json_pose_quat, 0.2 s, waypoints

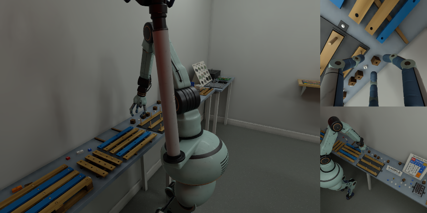R 424 -156 906, 28 7 -96, 94 20 29, 50, tips 0 -33 146, 28 17 147, -28 17 147. Base. Camera -393 747 1433, 52 -77 -37, -83 -56 -2
{"arm": {"position": [0.424, -0.156, 0.906], "rotation": [0.090, 0.620, 0.771, 0.114], "gripper": 0.050, "thumb": [0.000, -0.033, 0.146], "index": [0.028, 0.017, 0.147], "middle": [-0.028, 0.017, 0.147]}, "base": [0.000, 0.000, 0.000]}

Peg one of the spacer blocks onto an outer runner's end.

{"arm": {"position": [0.423, -0.156, 0.907], "rotation": [0.090, 0.620, 0.771, 0.115], "index": [0.029, 0.016, 0.147]}, "base": [0.029, 0.020, 0.032]}
